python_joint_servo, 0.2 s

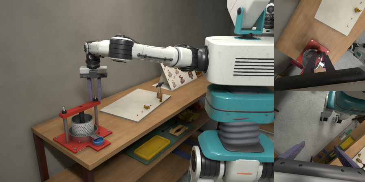R joints 122 50 -89 115 -60 104 -110, 350 -200 351, 0 0 -100, 0 100 0, 128. L joints 67 125 -79 95 -78 81 -23, 149 672 181, 0 0 -100, 13 -99 0, 31. Torso joints 390. Base. Camera -948 401 645, 93 5 -36, 6 -100 0
right.servo_j([2.127, 0.869, -1.547, 2.012, -1.043, 1.809, -1.927])
right.gripper.move(0.128)
left.servo_j([1.176, 2.185, -1.381, 1.654, -1.356, 1.417, -0.399])
left.gripper.move(0.031)
torso.move(0.390)
base.move(0.000, 0.000, 0.000)

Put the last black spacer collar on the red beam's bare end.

left.servo_j([1.176, 2.185, -1.382, 1.654, -1.356, 1.416, -0.400])
left.gripper.move(0.040)
